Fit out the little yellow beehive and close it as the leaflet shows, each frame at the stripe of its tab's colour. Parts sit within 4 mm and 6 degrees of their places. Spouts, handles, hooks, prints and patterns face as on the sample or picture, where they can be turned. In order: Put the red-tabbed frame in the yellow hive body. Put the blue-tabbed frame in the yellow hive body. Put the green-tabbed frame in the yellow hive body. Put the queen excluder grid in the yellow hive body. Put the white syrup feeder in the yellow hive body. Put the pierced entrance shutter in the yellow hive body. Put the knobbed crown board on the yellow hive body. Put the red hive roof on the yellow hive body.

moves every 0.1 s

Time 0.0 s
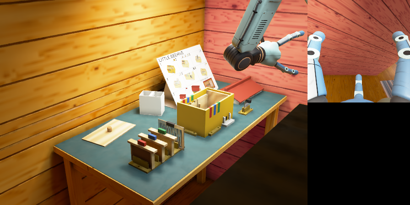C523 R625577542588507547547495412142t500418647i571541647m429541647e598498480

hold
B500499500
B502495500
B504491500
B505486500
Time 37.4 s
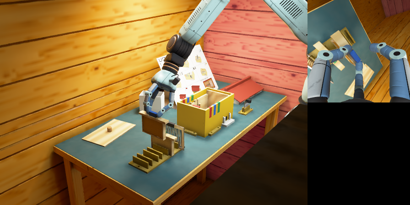C523 R498615511458579454409469529042t500475649i529517647m477515648e582504526

R530472536t500503499
R533482541
R535489543
R536495545
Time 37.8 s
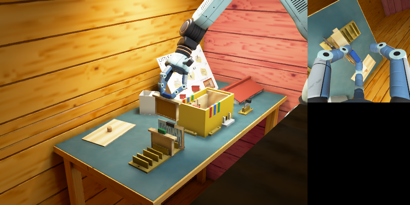C523 R512607527458578454410469529042t500475649i529517647m477515648e594496532

R536498545
R536500544
R536501544
R536501544
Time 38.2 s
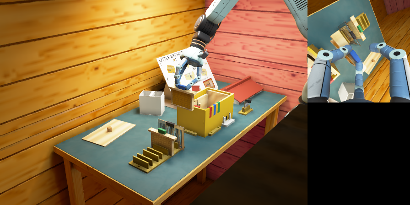C523 R528606546458578454410469529042t500475649i529517647m477515648e602494539

R536502544
R536503543
R532504539
R524504530
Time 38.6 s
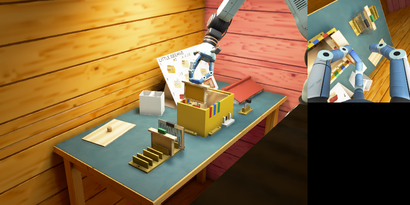C523 R543607564458578454410469529042t500475649i529517647m477515648e607495548

R516505520
R508505510
R503503504
hold
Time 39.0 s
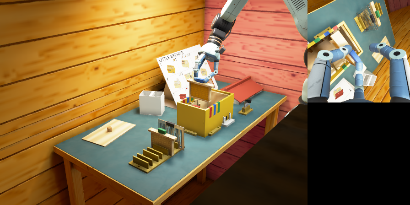C523 R547608570458579454409469529042t500475649i529517647m477515648e608496551

hold
hold
R501509500498500500500
R502518501496501500500
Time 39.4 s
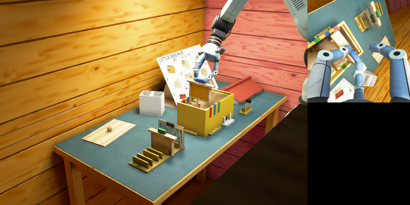C523 R547610569459578453409469529042t500475649i529517647m477515648e608497552

R502530502
R501536501499500500500
R500530500
R500521500
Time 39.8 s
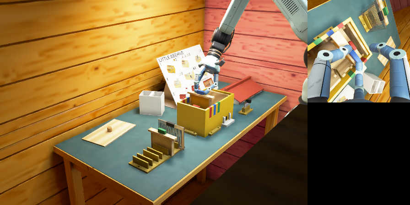C523 R548623570458577451410470531042t500475649i529517647m477515648e603504560

R500512500
R500505500
hold
hold
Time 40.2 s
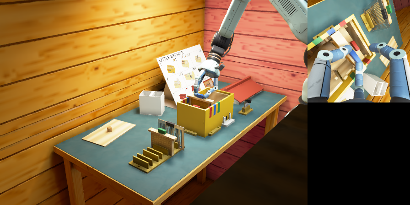C523 R548626570458577451410470531042t500475649i529517647m477515648e601506561

hold
R501504500
R501508500499500501500
R501514500
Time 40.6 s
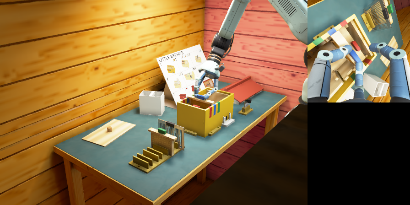C523 R548628570458576451410470531042t500475649i529517647m477515648e601508562

R500517500
R500518500
R500516500
R500511500
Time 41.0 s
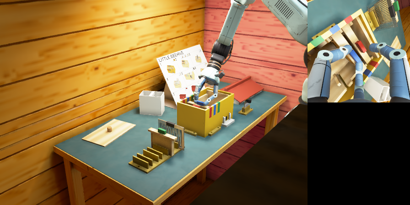C523 R548635570458576451410470531042t500475649i529517647m477515648e598513566

R500506500
hold
hold
hold
Rt500501499m502498499
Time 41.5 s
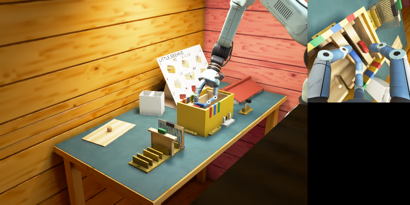C523 R548637570458576451410470531041t500475649i529517647m477515648e598514566

R500499500t500501500m501500500
R500498500t500498500i502501500m498501500
R500497500t500496500i504502500m496502500
R499492499t500488499i507504500m492503499
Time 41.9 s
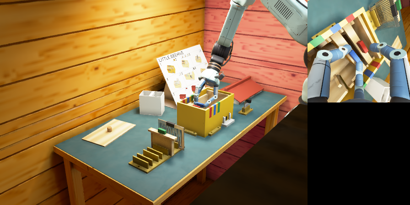C523 R548636570458576451410470531045t500473649i531518647m475516648e598513566

R496486495t500491498i503502500m494502499
R486480484501498501500t500496498i499500500m497501499
R476478472502496501500t500501499i495497500m500499499
R470482463502498501500i495497500
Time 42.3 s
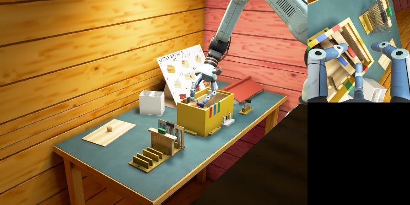C523 R542628563458577451409469528055t500465647i532519647m470518647e597507559

R468488460502500500500
R466493458502500500500t500501500
R466497459m501500500
R466498458
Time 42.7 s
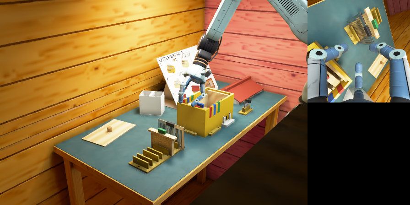C523 R528625546459578453409468527051t500466647i529517647m471517647e591504547

R466499458500501501500
R466502459501502501500
R466505460
R468510461500501500500
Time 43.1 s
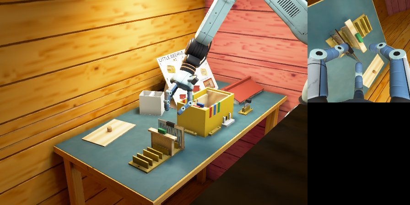C523 R513626528458578454410467528050t500467647i529517647m471517647e584506537

R472514465499501500500
R481515476499501499500
R490514488
R496510496
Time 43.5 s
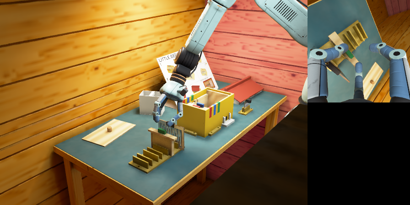C523 R504632517458579454409469529050t500467647i529517647m472517647e577511532

R499506499500500500500
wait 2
R500500501
hold
R500501500
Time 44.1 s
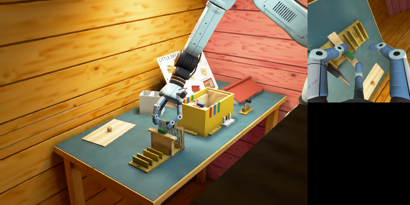C523 R503633517458579454409469529050t500467647i529517647m472517647e576513532

R500506500
R500512501
R500515501500500499500
R500514500
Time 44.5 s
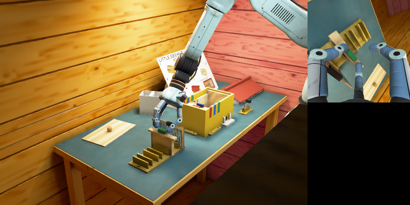C523 R503638517459579454409470529050t500467647i529517647m471517647e573515533

R500508500
hold
hold
hold
Rt500509500m508495500
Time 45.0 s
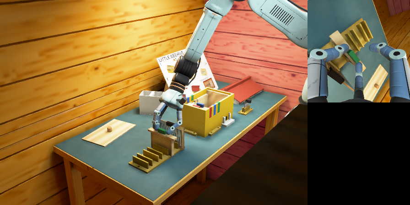C523 R504640517459579454409470529049t500468646i529517647m472517647e573517533

Rt500512500
R500501500m508494500
Rt500507500
Rt500506499m506493498
Rm508490496
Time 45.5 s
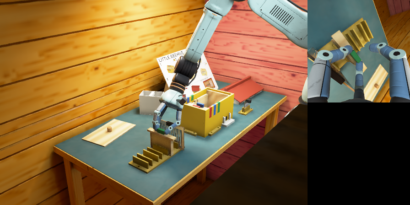C523 R504640517459579454409470529040t500476648i529517647m477515648e572517533

Rm509488495
Rm509486495
Rm510485494
hold
hold
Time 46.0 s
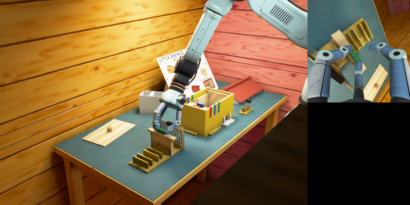C523 R504640517459579454409470529040t500475648i529517647m477513648e573517533

R500492500
R500481500
R500466500
R501454501
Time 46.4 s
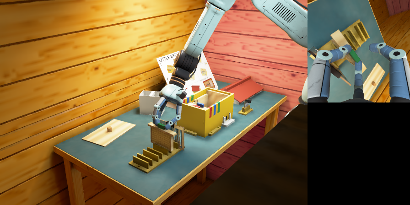C523 R504634517459579454409470529041t500474649i529517647m477512647e576512532

R505449507
R512452515
R519458525
R526467532
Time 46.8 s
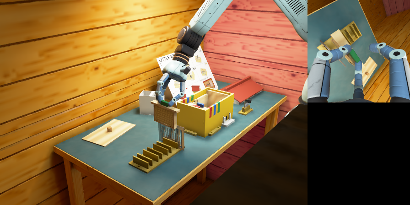C523 R509611523459579454409470529041t500474649i529517647m477512647e590499531

R531478537
R533486540
R534492542500500500500
R534496542
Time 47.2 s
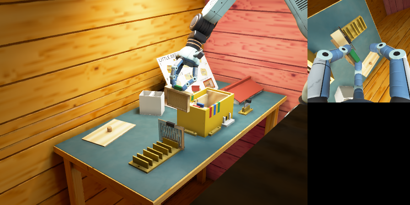C523 R523604540458579454410469529041t500474649i529517647m477512647e601494536

R535499543
R536500544
R535502542
R535503542
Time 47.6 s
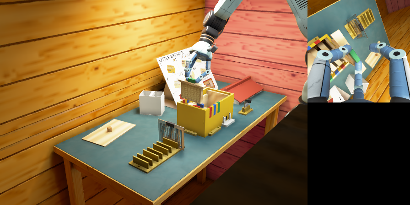C523 R538604558458579454410469529041t500474649i529517647m477512647e607493543

R534505541
R531508538
R521509527
R513509516
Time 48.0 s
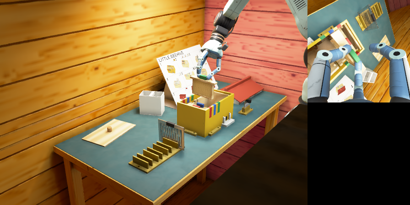C523 R551606573458578454410469529041t500474649i529517647m477512647e610495552

R506507507
R502505502
hold
hold
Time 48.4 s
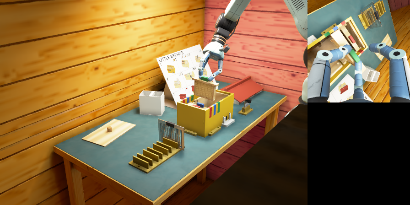C523 R553609575459579454409469529041t500474649i529517647m477512647e610497554

hold
R500507502498499500500
R500516503495497499500
R500528503496497499500
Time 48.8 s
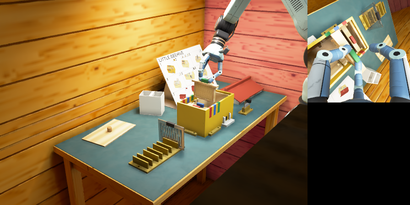C523 R553612576460577451409471528041t500474649i529517647m477512647e608500557

R500536502498499500500
R501532501
R501521500
R500512500500500500500
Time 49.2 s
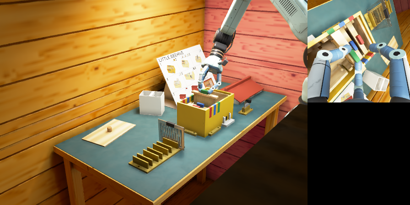C523 R553625576460576449408471528041t500474649i529517647m477512647e604507565

R500506500
R500502500
hold
hold
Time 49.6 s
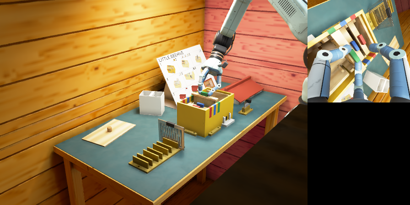C523 R553626576461576449408471528041t500474649i529517647m477512647e603508565

R500504500
R500508500
R500513500
R500517500501499500500
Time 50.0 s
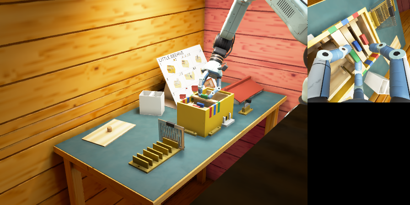C523 R553631576461576449408471528041t500474649i529517647m477512647e602510567

R500518500
R500515500
R501511500
R500506500
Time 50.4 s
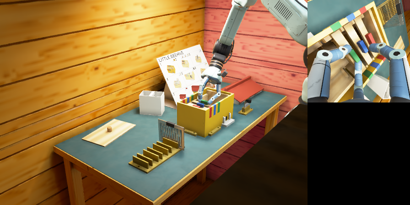C523 R553636576461576449408471527041t500474649i529517647m477512647e600515570

R500502500
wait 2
Rt500504499m501500500
R500499500t500501500m501500500
R500498500t500498500i502501500m498501500
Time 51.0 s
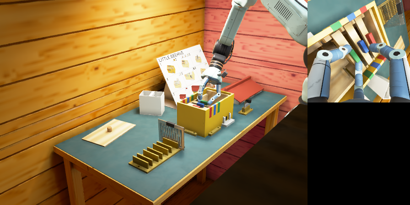C523 R553636576461577449408471527042t500473649i529517647m476514648e600515570

R500497500t500495500i504502500m497501500
R499492498t500491499i505503500m495502499
R496486495t500493498i501501500
R488481486503495499500t500498498i497498500m498501499
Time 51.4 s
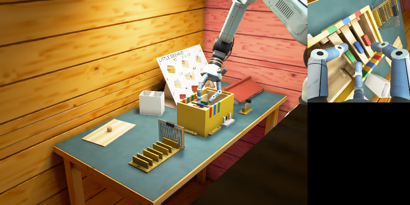C523 R552632575462577449408471526053t500465648i532519647m472515647e601512568

R482481478505489499500t500502499i495497500
R480485476507486498500m501500500
R481490478508485496500
R481493478509484496500
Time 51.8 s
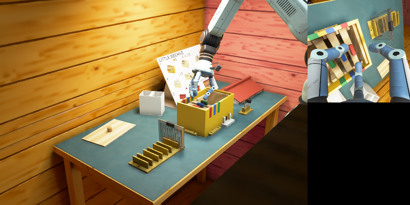C523 R544626565476584451403474503048t500468647i528516647m472516647e596507557

R481495478510485496500
R481496477510485497500
R480497477510485497500
R480498477511485497500
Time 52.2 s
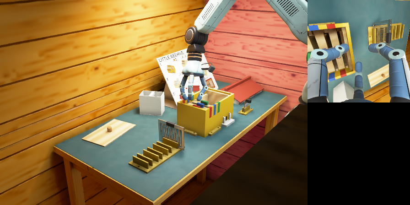C523 R536625555491592461405481477048t500468647i528516647m473516647e591505547

R480499476511485498500
R481499475511485499500
R480500475511485499500
R480500474511485500500
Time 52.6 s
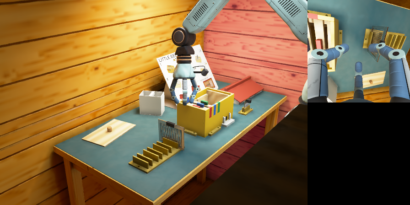C523 R528625545500597476412489454048t500468647i528516647m473516647e585505537

R480502473511485500500
R479503473512486501500
R479505473511486502500
R479508472511486502500
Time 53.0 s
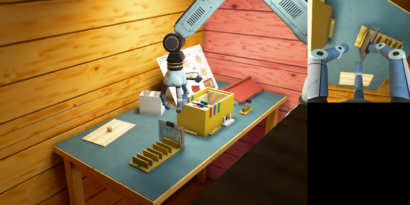C523 R518627534502600493425497434048t500468647i528516647m473516647e580506527

R480512474510487502500
R485515480506491501500
R491514489503495500500
R497511496501498499500
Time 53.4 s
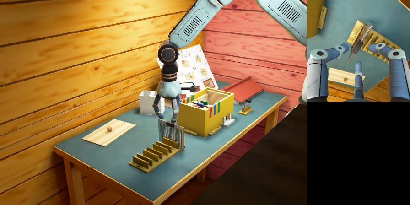C523 R513633527502600502433503426048t500468647i528516647m473516647e575511520

R499506499
hold
hold
hold
R501504500t500506500i496498500m505497500
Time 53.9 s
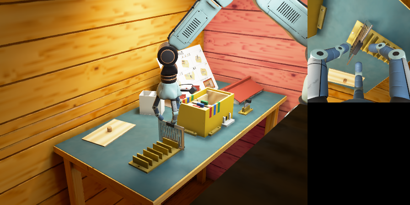C523 R513634527502600502433503426047t500468647i528516647m473515647e574512520

R501509500501500500500
R501511500t500506500i496498500m505497500
R500510500t500505500i496497500m505498500
R500509500i496497500
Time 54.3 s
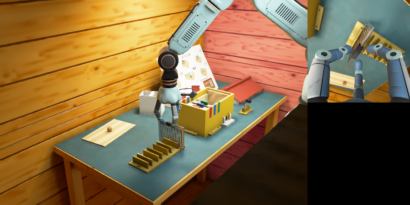C523 R513638527503600503433504426034t500476647i523513647m479512647e572514520

R500508501t500503499i497498499m503498499
R500505500t500506498i493496498m508495497
Rt500501500i499500500m500499500
Ri500500501
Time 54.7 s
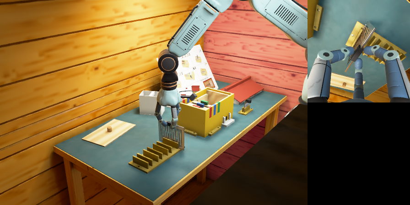C523 R513640527503600503433504426025t500479646i519511646m483510646e571515520

Rt500497501m497502501
Rt500508500i494496501m506497500
Rm507496500
Ri493496500
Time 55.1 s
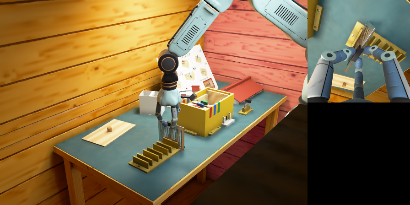C523 R513640527502600503433504426018t500484647i516509648m485509647e571515520

Rt500504500i495498499m505497500
Rt500506499i493496498m506496499
Rt500508498i491494497m508494498
Rt500509497i491493496m508493497
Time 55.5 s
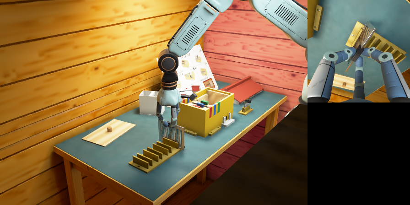C523 R513640527502600503433504426012t500485648i511508647m489508648e571515520

Rt500510495i492492495m507492495
Rt500511494i494491495m505492495
Rt500512492i497491495m501492496
hold
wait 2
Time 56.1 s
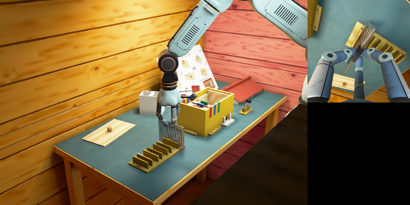C523 R513640527503600503433504426011t500485646i509507645m489507646e571515520

R500490500
R500478500
R500463501
R502453503
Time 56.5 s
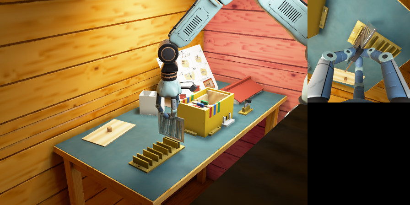C523 R513629527502600503433504426011t500485646i509507645m489507646e575510520

R508449510
R516453519499500500500
R524462530
R530472538
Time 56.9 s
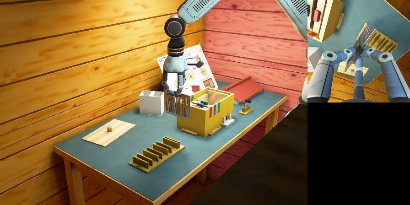C523 R521610537502600502433502426011t500485646i509507645m489507646e588499522

R534481542500500500500
R535488543
R536494544499500500500
R537498545
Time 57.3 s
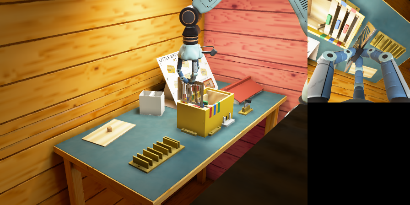C523 R537606556501600500433500426011t500485646i509507645m489507646e599492528

R536500544500501500500
R535500543
R536502543500500500500
R533503540
